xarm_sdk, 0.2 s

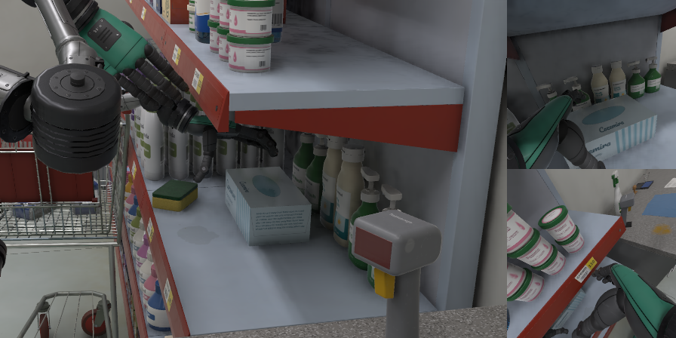R 388 -40 337, 56 59 -58, 48 -80 -35, 96, tips 15 -12 123, 21 106 124, 4 106 125, -13 107 122, -28 104 102. L 567 162 95, 26 -50 -83, -95 1 -31, 96, tips 15 32 109, 21 -127 109, 4 -127 110, -12 -127 108, -30 -122 87. Camera 257 -1188 564, 23 92 -32, 97 -24 3
right.set_servo_cartesian([388.5, -39.7, 336.9, -148.4, -47.3, 6.4])
right.set_gripper_position(850)
right.move_thumb(14.9, -12.0, 123.1)
right.move_index(21.1, 105.6, 124.2)
right.move_middle(3.9, 106.3, 125.3)
right.move_ring(-12.6, 106.7, 121.6)
right.move_little(-28.1, 104.3, 102.2)
left.set_servo_cartesian([567.0, 161.7, 94.9, -159.5, -28.1, -100.6])
left.set_gripper_position(850)
left.move_thumb(14.9, 32.5, 109.1)
left.move_index(21.0, -126.9, 109.0)
left.move_middle(3.9, -127.0, 110.2)
left.move_ring(-12.2, -127.1, 108.1)
left.move_little(-30.1, -122.2, 87.0)

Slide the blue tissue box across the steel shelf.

right.set_servo_cartesian([389.1, -40.1, 336.7, -148.3, -47.3, 6.4])
left.set_servo_cartesian([598.0, 132.4, 85.4, -163.7, -29.7, -98.9])
left.move_thumb(14.9, 31.2, 110.6)
left.move_index(21.1, -125.5, 110.4)
left.move_middle(3.9, -126.0, 110.9)
left.move_ring(-12.1, -126.9, 108.2)
left.move_little(-30.1, -122.2, 87.3)
